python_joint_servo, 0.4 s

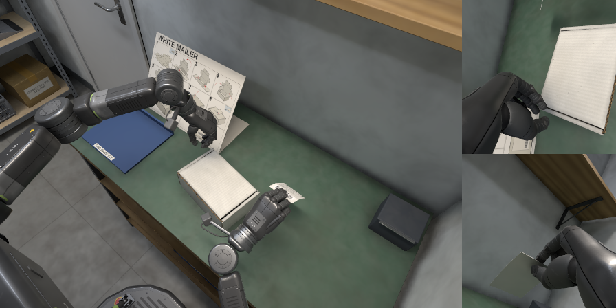R joints 39 44 -47 117 139 60 -98, 589 -226 187, 91 -12 -39, 39 -7 92, 0, tips 16 44 123, 17 53 125, 7 45 63, -10 43 57, -22 41 52. L joints 94 21 -74 67 86 -80 -7, 591 78 162, -12 19 -97, -61 76 22, 11, tips 15 -34 124, 21 -59 125, 4 -60 126, -12 -60 122, -28 -62 109. Torso joints 267. Base. Camera 221 -351 862, 46 38 -81, 63 -77 0
right.servo_j([0.677, 0.763, -0.816, 2.048, 2.422, 1.054, -1.712])
right.gripper.move(0.000)
right.move_thumb(0.016, 0.044, 0.123)
right.move_index(0.017, 0.053, 0.125)
right.move_middle(0.007, 0.045, 0.063)
right.move_ring(-0.010, 0.043, 0.057)
right.move_little(-0.022, 0.041, 0.052)
left.servo_j([1.639, 0.373, -1.297, 1.171, 1.496, -1.404, -0.124])
left.gripper.move(0.011)
left.move_thumb(0.015, -0.034, 0.124)
left.move_index(0.021, -0.059, 0.125)
left.move_middle(0.004, -0.060, 0.126)
left.move_ring(-0.012, -0.060, 0.122)
left.move_little(-0.028, -0.062, 0.109)
torso.move(0.267)
base.move(0.000, 0.000, 0.000)

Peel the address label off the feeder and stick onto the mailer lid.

right.servo_j([0.693, 0.405, -0.972, 2.067, 2.193, 1.332, -1.905])
right.move_thumb(0.020, 0.073, 0.107)
right.move_index(0.024, 0.020, 0.105)
right.move_middle(0.006, 0.045, 0.063)
left.gripper.move(0.010)
left.move_index(0.021, -0.060, 0.126)
left.move_ring(-0.012, -0.060, 0.121)
